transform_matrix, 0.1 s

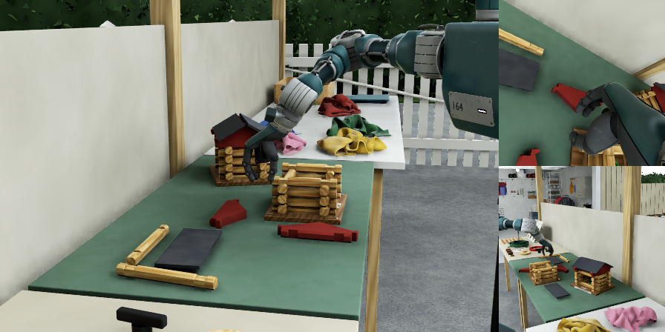R 410 -377 136, -5 4 -100, 64 -77 -6, 33, tips 15 23 124, 24 71 126, 6 71 125, -10 40 66, -21 39 59. Base. Camera 912 1058 524, -30 -92 -23, -95 31 -1
matrix: 0.769 0.637 -0.051 0.410 0.639 -0.768 0.035 -0.377 -0.017 -0.060 -0.998 0.136; gripper: 0.033; thumb: 0.015 0.023 0.124; index: 0.024 0.071 0.126; middle: 0.006 0.071 0.125; ring: -0.010 0.040 0.066; little: -0.021 0.039 0.059
base: 0.000 0.000 0.000

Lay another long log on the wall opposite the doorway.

matrix: 0.512 0.858 -0.049 0.457 0.859 -0.511 0.029 -0.335 0.000 -0.057 -0.998 0.126; index: 0.024 0.072 0.125; ring: -0.010 0.040 0.065
